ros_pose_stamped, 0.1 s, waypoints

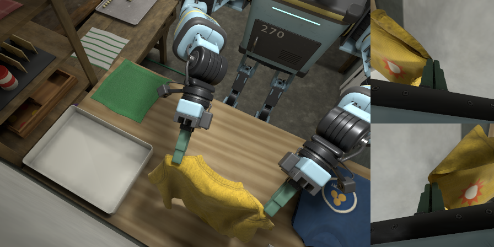R 799 -102 484, 87 15 -47, -47 -1 -88, 2. L 803 114 483, 85 -24 -47, 48 -1 88, 2. Base. Camera 961 -24 991, -43 -18 -89, -47 88 4
right_pose: {position: {x: 0.7986, y: -0.1022, z: 0.4840}, orientation: {x: -0.634, y: 0.575, z: -0.318, w: 0.408}}
right_gripper: {position: 0.0025}
left_pose: {position: {x: 0.8031, y: 0.1137, z: 0.4832}, orientation: {x: 0.650, y: 0.558, z: 0.283, w: 0.431}}
left_gripper: {position: 0.0016}
base: {forward: 0.0000, left: 0.0000, turn_left: 0.000}

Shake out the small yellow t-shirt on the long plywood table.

right_pose: {position: {x: 0.8020, y: -0.1028, z: 0.4938}, orientation: {x: -0.633, y: 0.573, z: -0.320, w: 0.411}}
right_gripper: {position: 0.0031}
left_pose: {position: {x: 0.8066, y: 0.1132, z: 0.4929}, orientation: {x: 0.646, y: 0.553, z: 0.290, w: 0.439}}
left_gripper: {position: 0.0000}
base: {forward: -0.0007, left: 0.0000, turn_left: 0.000}
